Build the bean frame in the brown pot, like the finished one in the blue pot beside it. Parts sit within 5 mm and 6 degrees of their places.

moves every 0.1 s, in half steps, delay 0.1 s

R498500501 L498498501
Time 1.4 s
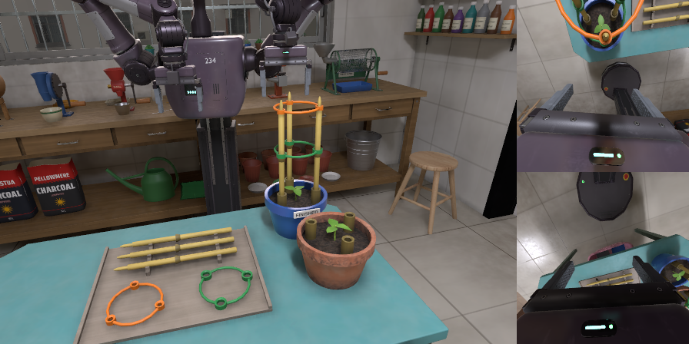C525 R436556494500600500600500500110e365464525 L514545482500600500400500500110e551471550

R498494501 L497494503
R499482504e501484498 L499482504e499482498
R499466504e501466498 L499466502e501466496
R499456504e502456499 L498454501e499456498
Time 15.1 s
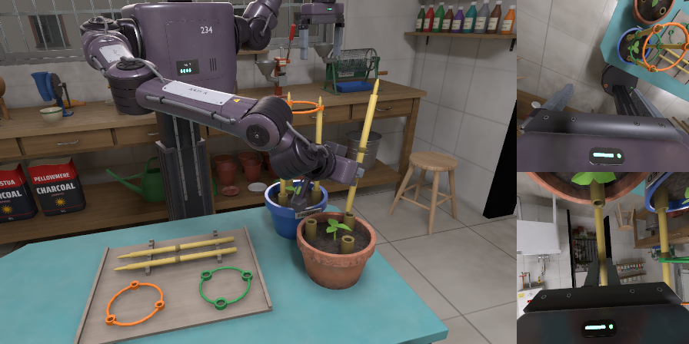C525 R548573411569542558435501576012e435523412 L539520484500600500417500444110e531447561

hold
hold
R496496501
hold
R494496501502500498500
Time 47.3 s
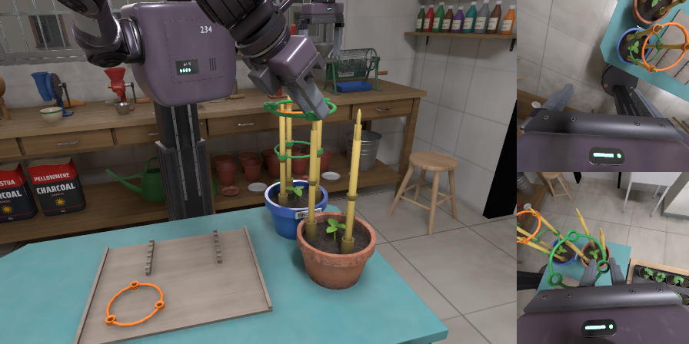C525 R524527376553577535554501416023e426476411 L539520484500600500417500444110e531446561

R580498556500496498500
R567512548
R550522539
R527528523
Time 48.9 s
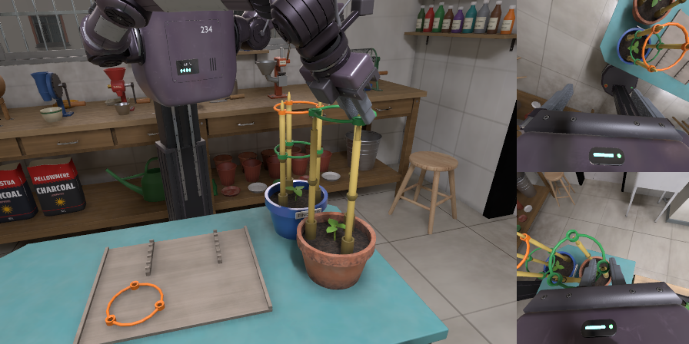C525 R541537388553577536555501417023e438483415 L539520484500600500417500444110e531446561

R496530501
R496532501
R496532501
R496532501
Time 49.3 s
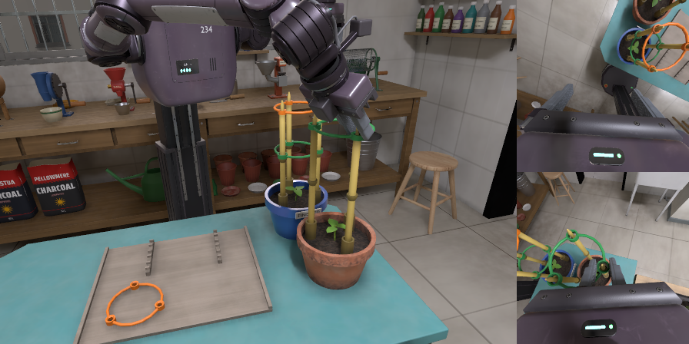C525 R541544387553577536555500417023e438486414 L539520484500600500417500444110e531446561

R493538503
R495544503
R496554501
R496560501
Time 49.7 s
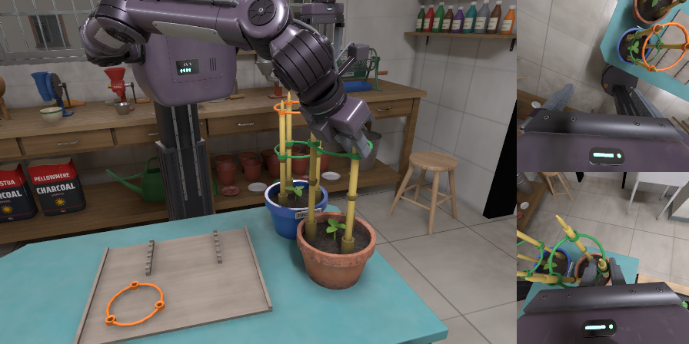C525 R541555387553577536555501417023e438491413 L539520484500600500417500444110e531446561

R496560501498500500500
R496554501
R495546503
R495536503
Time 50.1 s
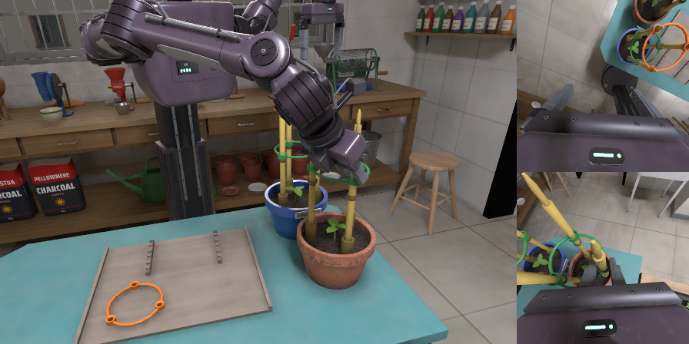C525 R541567387553577535556500417023e439497412 L539520484500600500417500444110e531446561

R496524501
R496512501
hold
hold
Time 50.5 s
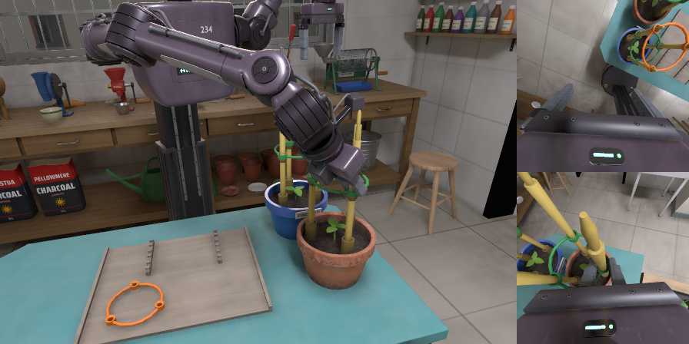C525 R541571388553577535555500417023e440500413 L539520484500600500417500444110e531446561

hold
hold
hold
R494500501
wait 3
R496498501500500500515
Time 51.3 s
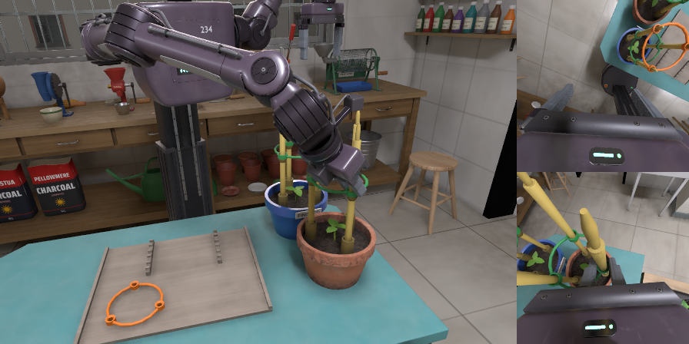C525 R541571387553577536555500417023e440500413 L539520484500600500417500444110e531446561

hold
R495498503
hold
hold
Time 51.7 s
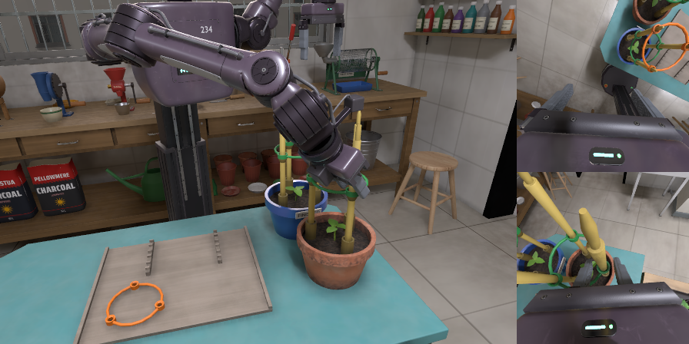C525 R541571388553577536555500417038e439500413 L539520484500600500417500444110e531446561

hold
R488490498
R477478490
R456474486
R427484488
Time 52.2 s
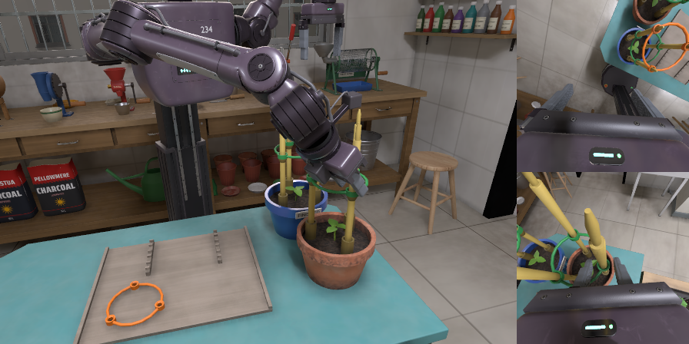C525 R538568386553577536555500417038e435496410 L539520484500600500417500444110e531446561

R406502492500504500500
R401520497500510500500
R402532502500516502500
R406540506500518502500
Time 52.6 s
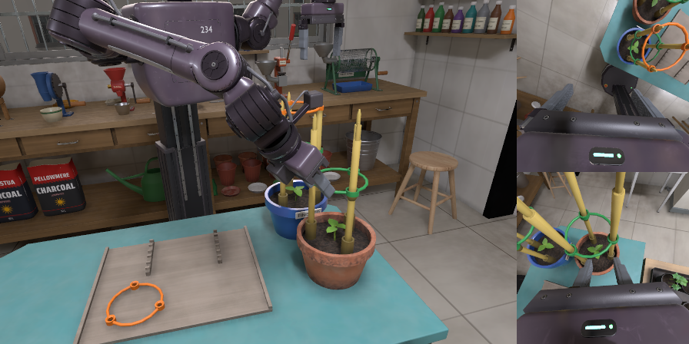C525 R519570384555577532551500414038e412493402 L539520484500600500417500444110e531446561

R408542507500520502494
R408546507500520502500
R408544505500520500500
R408544505500520500500
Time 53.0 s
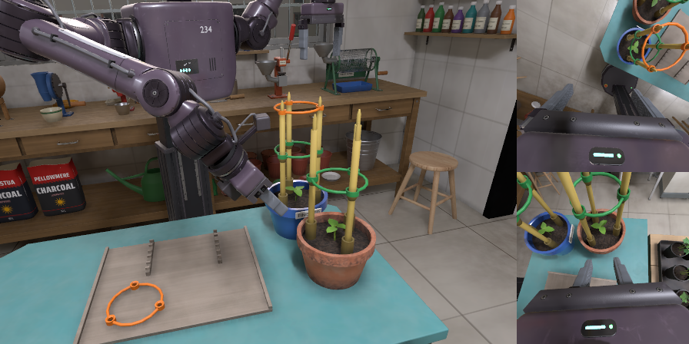C525 R499580385558578523537500407038e390496400 L539520484500600500417500444110e531446561

R408544505500520500500
R408544505500520500500
R410542505500520500500
R408544507500520500500
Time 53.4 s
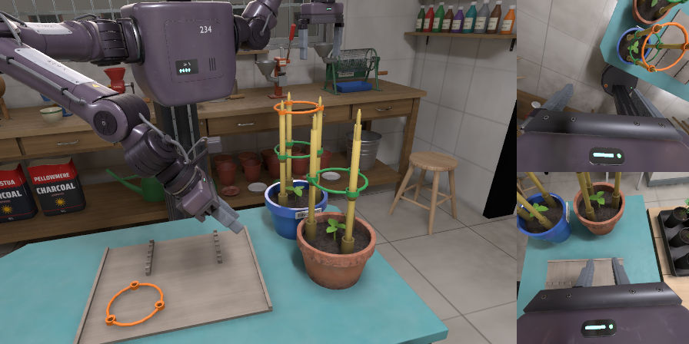C525 R479589385562578513522500402032e371501404 L538520484500600500417500444110e531446561

R408544507500520498500e419530533
R410544505500520498500e426532540
R408544505500518498500
R408542505500512498500
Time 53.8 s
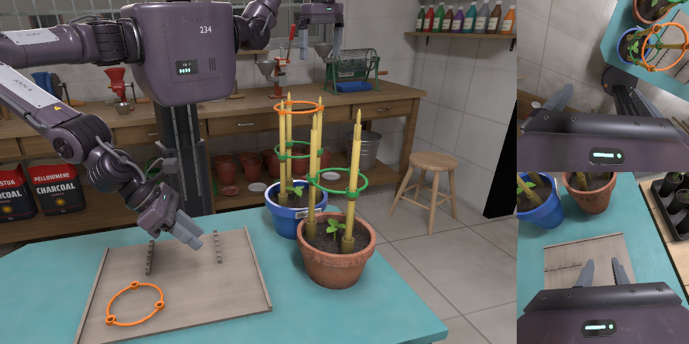C525 R459600386564577504507500400032e353506413 L538520484500600500417500444110e531447561

R410542507500508498500
R409544509500504500500
R409544509
R414540508
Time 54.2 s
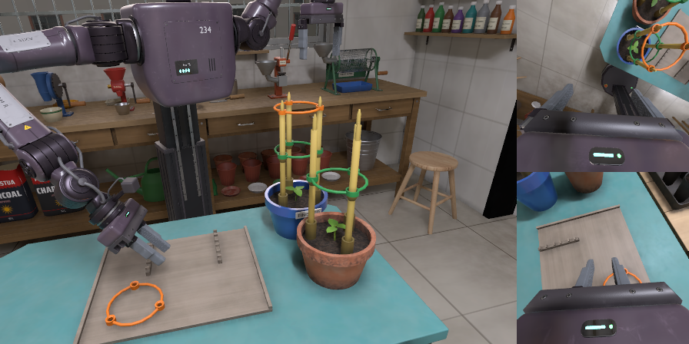C525 R438609387564576501501500400032e343508422 L538520484500600500417500444110e531446561

R428534506
R448524505
R471512505
R487504504
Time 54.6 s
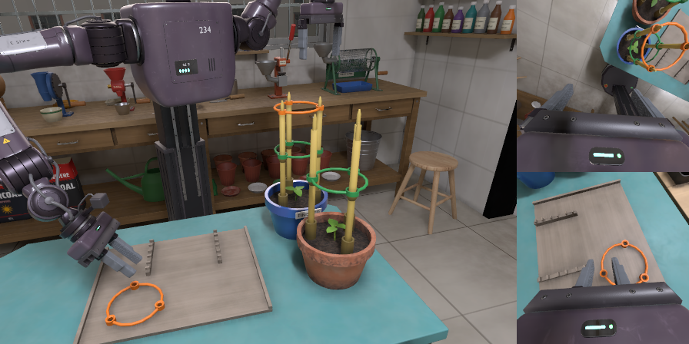C525 R424616388564576501501500400032e340509426 L538520484500600500417500444110e531446561

hold
hold
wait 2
R502498502
R504498503
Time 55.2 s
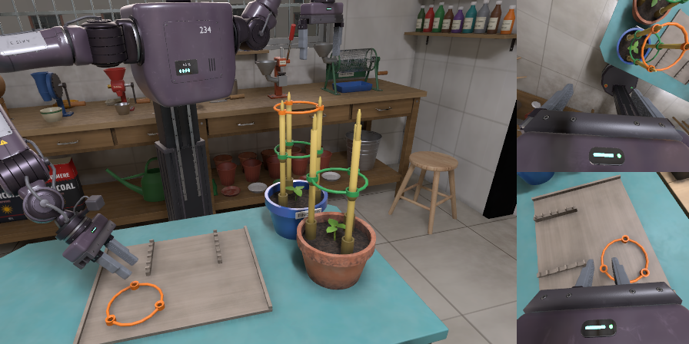C525 R423616388564577501501500400032e340509426 L538520484500600500417500444110e531446561

R506498503
hold
hold
R500502502
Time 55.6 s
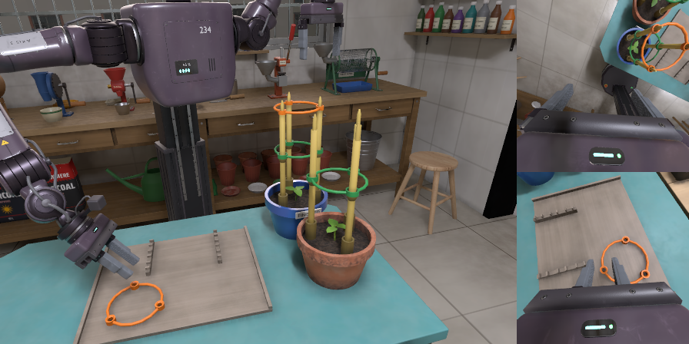C525 R424616388564577501501500400032e340509426 L538520484500600500417500444110e531446561

R500516502
R499530504
R499538504e519514483
R500540502500500500479e522518479
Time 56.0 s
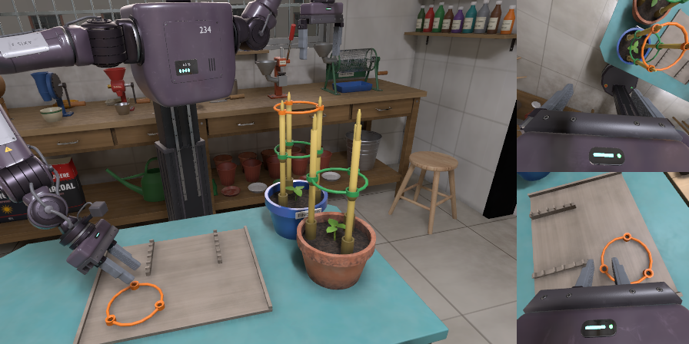C525 R424622389564577501502500400032e343511423 L538520484500600500417500444110e531446561

R500532502e519516483
R500518500
R500508502
hold
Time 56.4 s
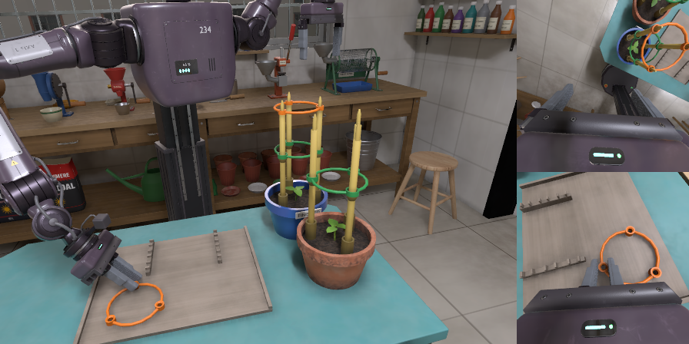C525 R424627388565576501502500400017e345513420 L538520484500600500417500444110e531446561

hold
hold
R499482504500500500490
R502458502
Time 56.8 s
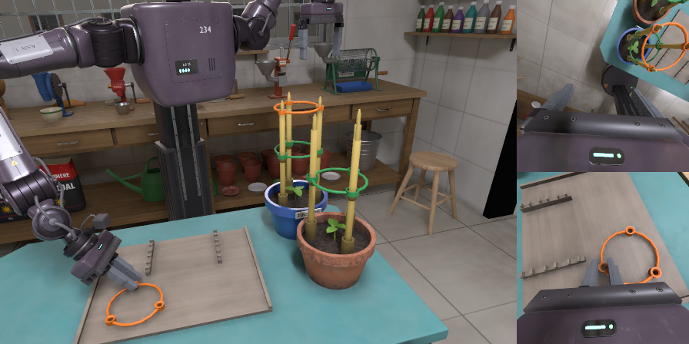C525 R424626389565576501502500400017e344512421 L538520484500600500417500444110e531446561

R514430498
R529412497
R544408493
R554412491
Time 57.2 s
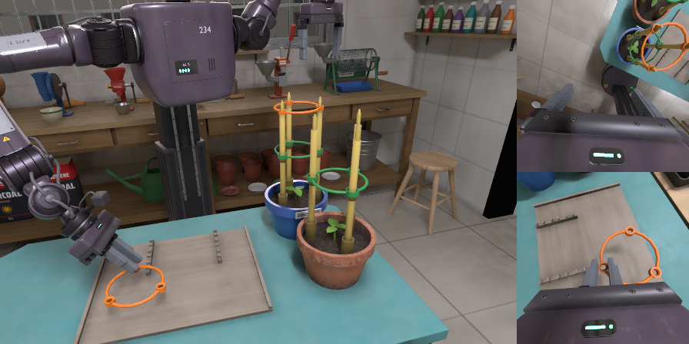C525 R430609387565576501501500400017e339508426 L538520484500600500417500444110e531446561

R561416488500496502500
R565418487500492502500
R569420489500486502500
R568422491499480504500
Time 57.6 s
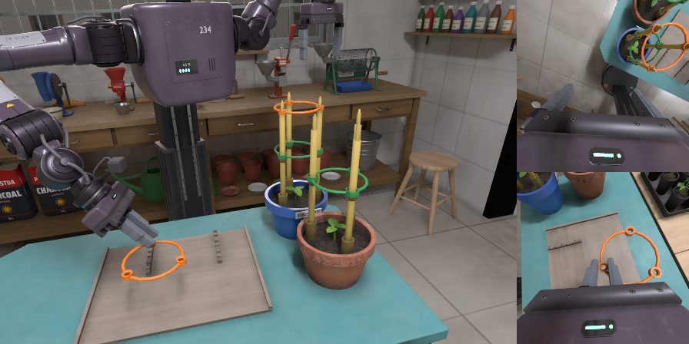C525 R444591384564577505507500400017e343507422 L538520484500600500417500444110e531446561

R568422491499476504500e553480450
R569422489499476504500
R569422489497476504500
R570422492500476502500
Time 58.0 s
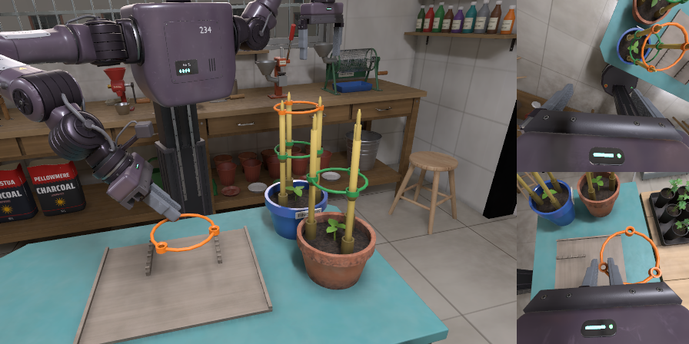C525 R459574382559579515525500403017e355502412 L538520484500600500417500444110e531446561

R568422491500476500500
R568422491500474502500
R568424491500474502500
R570422494500476500500
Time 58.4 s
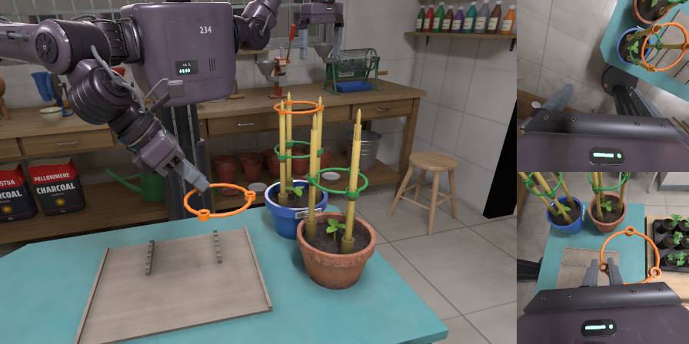C525 R474558379554580527543501410017e373495404 L538520484500600500417500444110e531446561

R570424496500476500500
R571426500500476500500
R572428504500476498500
R574428508500474498500
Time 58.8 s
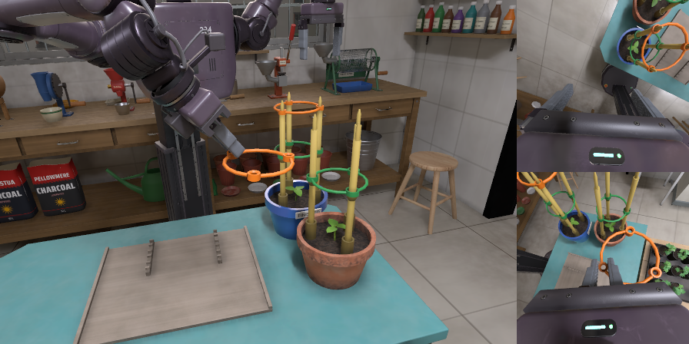C525 R490541379549579537559501420017e395484402 L539520484500600500417500444110e531447561

R574432517500476498500
R579438528501476496500
R576450543503476496500
R573462559503478496500
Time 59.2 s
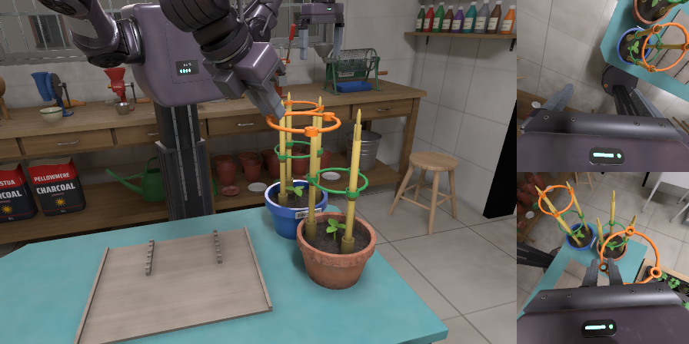C525 R507528384542578547574501432017e421475410 L539520484500600500417500444110e531447561

R566482576503480496500
R557498583503486496500
R546512575500492498500
R536522561
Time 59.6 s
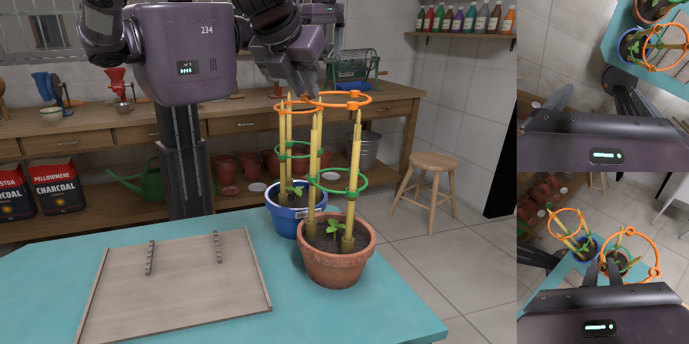C525 R521527400538577552581500441017e430475414 L539520485500600500417500444110e531447561

R522530538
R508530515
R497518504502500498500
hold
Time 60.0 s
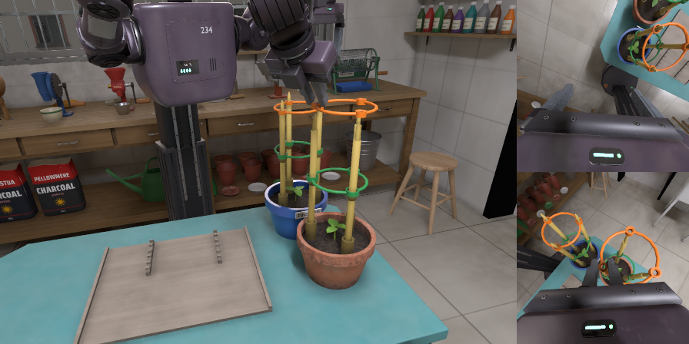C525 R525533405538576552581500441017e430479412 L539520484500600500417500444110e531447561

hold
hold
hold
R498500502
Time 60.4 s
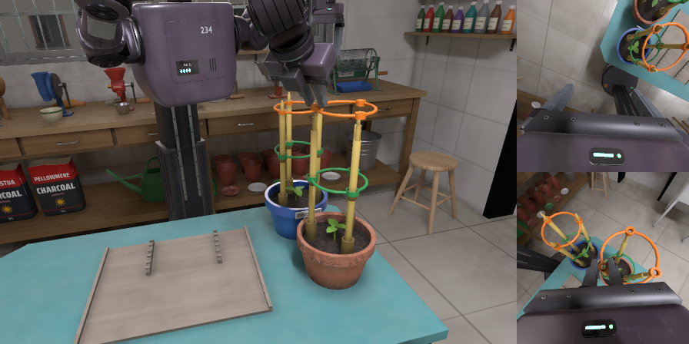C525 R524533405538576553581500441017e430479412 L539520484500600500417500444110e531447561

R496504501
R494510501
R494516501
R496522501
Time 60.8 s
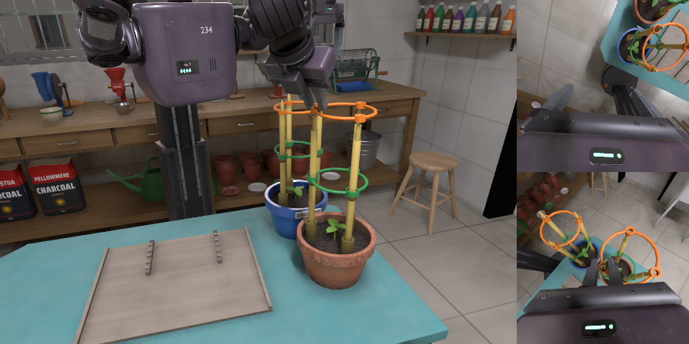C525 R524535405538576553581500441017e430480411 L539520484500600500417500444110e531447561

R495526503
R495528503
R496524501
R496520501
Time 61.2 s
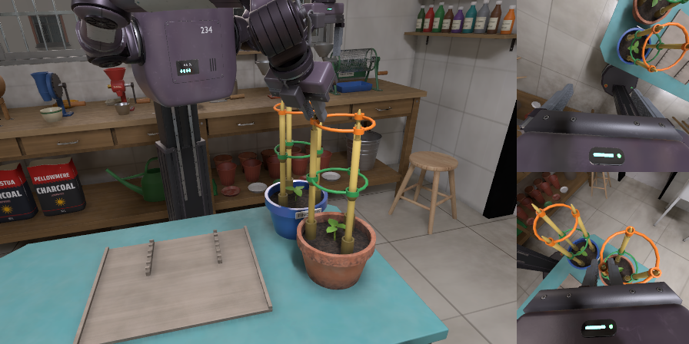C525 R524541405538576553581500441017e429483410 L539520484500600500417500444110e531447561

R496514501
hold
hold
R495500503500498500516
hold
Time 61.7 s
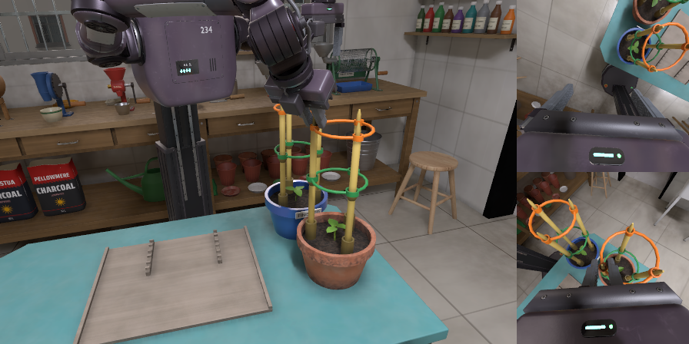C525 R524543405538576553581500441017e429484410 L539520484500600500417500444110e531447561

hold
hold
hold
hold
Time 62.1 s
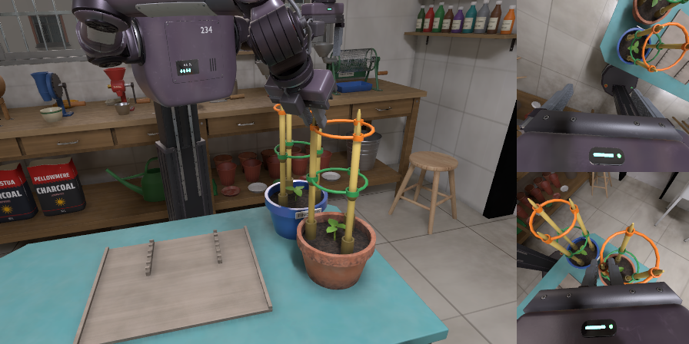C525 R524543405537576553581500442032e429484410 L539520484500600500417500444110e531447561

R496496501
R491486492
R485474483
R474464471
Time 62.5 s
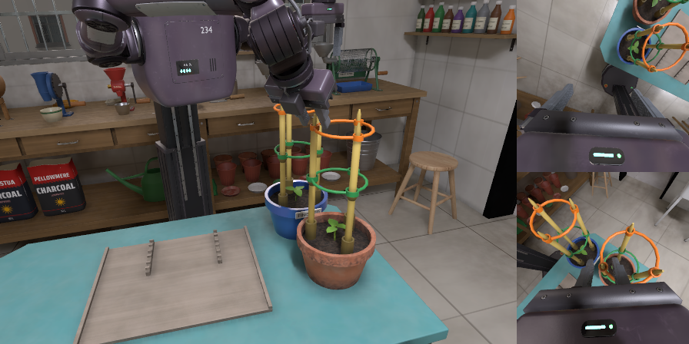C525 R524541404537576553581500442033e429482410 L539520484500600500417500444110e531447561

R464460459500502500540
R458462450500502500540
R454468448500500500540
R456474446500500500540e514488513
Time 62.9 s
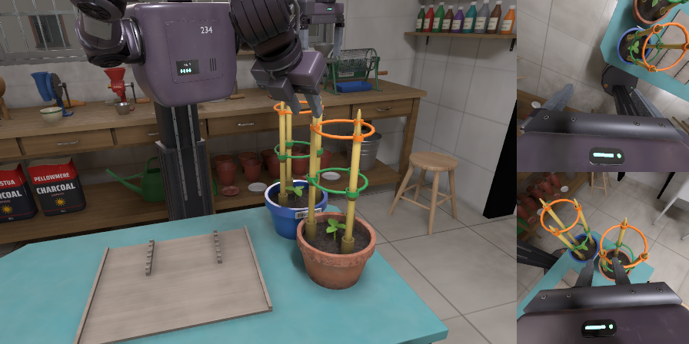C525 R516533394538576553581500441040e428477412 L539520484500600500417500444110e531447561

R460478451500500500540e511492508
R468484462498500500540e500494502
R476492476500500500537e500500500
R486496489
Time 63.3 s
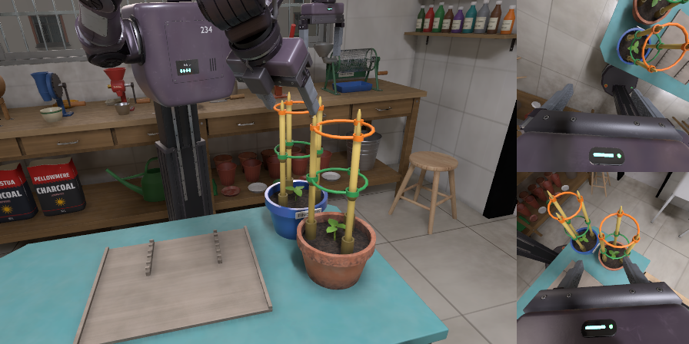C525 R509529384538576552581500441073e427475413 L539520484500600500417500444110e531447561

hold
hold
R497500504
hold
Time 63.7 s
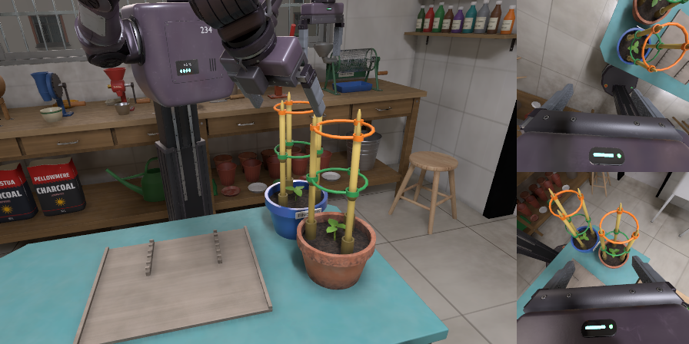C525 R509529383538576553581500441110e428475413 L539520484500600500417500444110e531447561

hold
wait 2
R493500503
R491500503
hold
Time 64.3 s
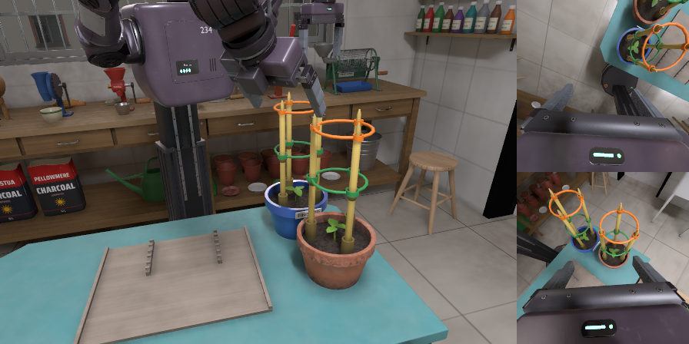C525 R508529383538576553581500441110e427474412 L539520484500600500417500444110e531447561

hold
hold
hold
hold
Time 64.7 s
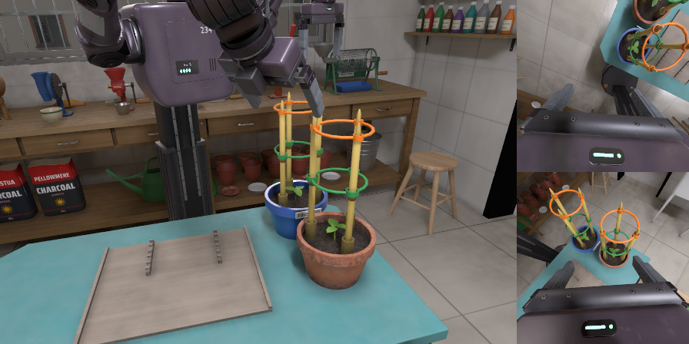C525 R508529383538576553581500441110e427474412 L539520484500600500417500444110e531447561

hold
hold
hold
hold
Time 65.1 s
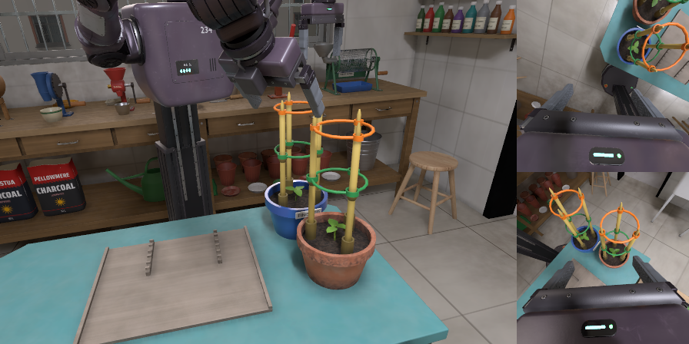C525 R508529383538576553581500441110e427474412 L539520484500600500417500444110e531447561

hold
hold
hold
hold
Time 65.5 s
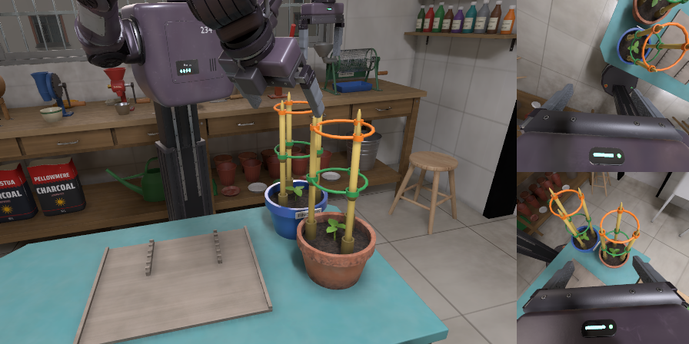C525 R508529383538576553581500441110e427474412 L539520484500600500417500444110e531447561

done
